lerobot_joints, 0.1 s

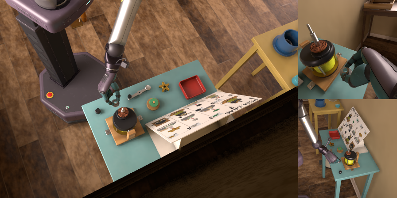R joints -38 78 -32 118 67 -23 85, 455 -133 870, 62 -18 -76, -27 -96 0, 6, tips 15 33 124, 15 62 125, 7 45 63, -10 43 56, -22 42 51. Torso joints 819. Base. Camera 686 -430 1891, -10 36 -93, 83 55 12
{"j1.pos": -38.2, "j2.pos": 78.0, "j3.pos": -32.3, "j4.pos": 118.4, "j5.pos": 67.1, "j6.pos": -22.7, "j7.pos": 84.6, "grip.pos": 6, "thumb_x.pos": 14.7, "thumb_y.pos": 32.6, "thumb_z.pos": 123.7, "index_x.pos": 15.3, "index_y.pos": 62.1, "index_z.pos": 124.8, "middle_x.pos": 6.8, "middle_y.pos": 44.7, "middle_z.pos": 62.9, "ring_x.pos": -9.8, "ring_y.pos": 42.7, "ring_z.pos": 55.7, "little_x.pos": -21.9, "little_y.pos": 41.6, "little_z.pos": 51.1, "t1.pos": 819.1, "forward.pos": 0.0, "left.pos": 0.0, "turn_left.pos": 0.0}

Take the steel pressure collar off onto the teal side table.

{"j1.pos": -36.2, "j2.pos": 84.7, "j3.pos": -29.0, "j4.pos": 113.6, "j5.pos": 66.2, "j6.pos": -25.3, "j7.pos": 88.0, "grip.pos": 0, "thumb_x.pos": 16.8, "thumb_y.pos": 52.4, "thumb_z.pos": 116.7, "index_x.pos": 18.2, "index_y.pos": 43.3, "index_z.pos": 117.7, "middle_x.pos": 6.8, "middle_y.pos": 44.8, "middle_z.pos": 62.9, "ring_x.pos": -10.7, "ring_y.pos": 42.6, "ring_z.pos": 55.6, "little_x.pos": -21.4, "little_y.pos": 41.0, "little_z.pos": 51.2, "t1.pos": 820.5, "forward.pos": 0.1, "left.pos": 0.1, "turn_left.pos": 0.0}
